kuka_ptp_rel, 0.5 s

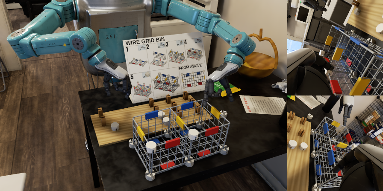R joints 87 39 -68 93 81 -66 -3, 578 -123 200, 0 -1 -100, 59 81 0, 34, tips 15 13 125, 15 81 125, 6 44 74. L joints 92 28 -75 41 116 -63 -96, 715 210 179, 43 -6 -90, 0 100 -7, 70, tips 15 11 123, 15 -103 125, 6 -44 80. Torso joints 234. Camera 1319 -299 681, -79 29 -54, 34 94 0

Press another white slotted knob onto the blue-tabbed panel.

R: PTP_REL {A1 -1.07, A2 3.12, A3 0.95, A4 0.32, A5 1.73, A6 0.21, A7 -3.15}
R: GRIP(33.6)
L: PTP_REL {A1 0.86, A2 2.76, A3 -3.54, A4 11.57, A5 -3.20, A6 5.42, A7 13.60}
L: GRIP(54.1)
L: SET_thumb({thumb_x 0.0, thumb_y -12.3, thumb_z 1.2})
L: SET_index({index_x 0.1, index_y 14.9, index_z 1.8})
L: SET_middle({middle_x -0.2, middle_y -0.2, middle_z -2.7})
